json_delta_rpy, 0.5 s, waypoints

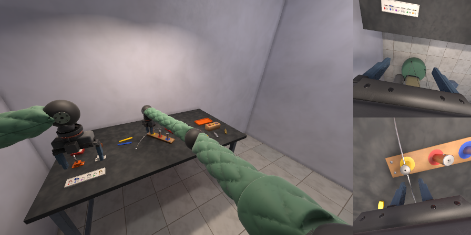R 1068 -140 63, 0 0 -100, -76 -64 0, 33. L 615 180 278, 0 0 -100, 0 -100 0, 110. Camera 152 -31 647, 83 -33 -44, -37 -93 1

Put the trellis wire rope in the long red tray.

{"right": {"position": {"x": 0.7, "y": -0.3, "z": 0.6}, "rotation": {"roll": 0.0, "pitch": -0.2, "yaw": 0.8}, "grip": 0.00}, "left": {"position": {"x": 0.4, "y": 0.0, "z": 0.2}, "rotation": {"roll": 0.1, "pitch": 0.0, "yaw": 0.0}}}
